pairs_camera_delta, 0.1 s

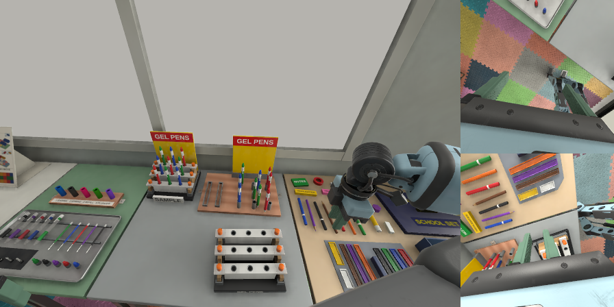R 298 188 498, -2 81 59, -15 58 -80, 24. L -447 280 314, -1 81 59, 96 -16 22, 110. Base. Head -16 36. Camera 648, 0 -81 -59

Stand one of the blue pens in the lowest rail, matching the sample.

R: position x=-23 y=-12 z=+14 rotation rx=+0.3 ry=-7.2 rz=-5.2 | L: position x=+0 y=+0 z=+0 | head pan=-0.1 tilt=+0.1
